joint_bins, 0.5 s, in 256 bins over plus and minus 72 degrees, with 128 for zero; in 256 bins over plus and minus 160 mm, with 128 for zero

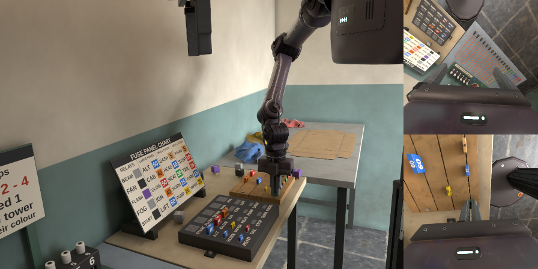R joints -4 68 -60 106 -29 -36 44, 194 -310 38, 1 0 -100, -79 61 0, 4. L joints 132 23 -121 95 -75 37 156, 499 115 515, 0 0 -100, 0 100 0, 110. Torso joints 927. Base. Camera 578 645 498, -14 -96 -24, -99 16 -5

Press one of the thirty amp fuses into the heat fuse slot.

138 124 133 135 105 121 144 0 128 128 128 128 128 128 128 255 129 128 128 128
